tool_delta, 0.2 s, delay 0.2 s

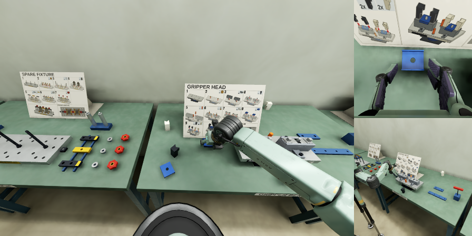R 173 510 380, 1 91 42, 100 0 -1, 72. Base. Head 1 41. Camera 537, 0 65 76, 100 0 0

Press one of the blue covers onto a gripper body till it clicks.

R500500499500500500460 B500500500
